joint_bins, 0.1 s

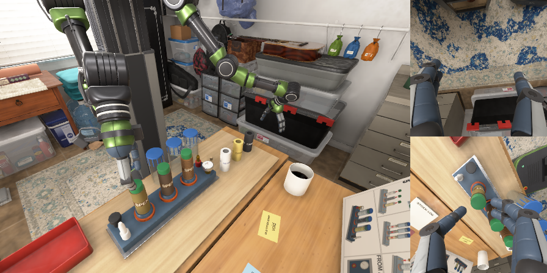R joints -2 28 99 -12 -89 -165, 658 -226 1046, 0 0 -100, -95 30 0, 43, tips 0 -31 145, 12 30 146, -12 30 147. L joints 41 34 46 -26 -110 -43, 442 593 790, 0 0 -100, -100 0 0, 126, tips 0 75 145, 12 -74 147, -12 -74 147. Torso joints 658. Base. Camera 1014 -248 1383, -68 44 -59, 55 84 -1

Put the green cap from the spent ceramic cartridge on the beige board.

128 128 128 128 128 128 89 128 128 128 128 128 128 128 128 128 128 128 128 128 128 128 255 128 128 128 128 128 128 128 128 128 128 128 128 128
